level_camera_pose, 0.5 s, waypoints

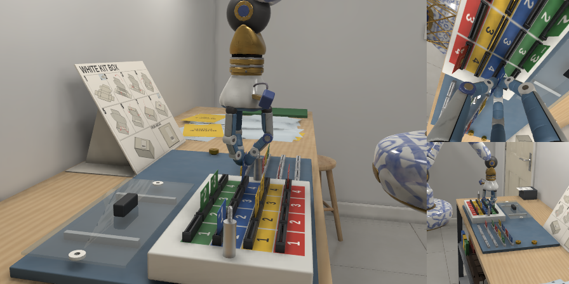R 58 186 725, 0 100 -1, -98 0 22, 0, tips 0 -8 146, 6 4 146, -5 4 146. Base. Camera 298, 0 21 98, 100 -2 0
R514547431500600499402500522000t500500500i500500500m500500500 B500500500

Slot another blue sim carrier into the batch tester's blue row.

R514549431502600498403502523000t500509495i488492492m512493492
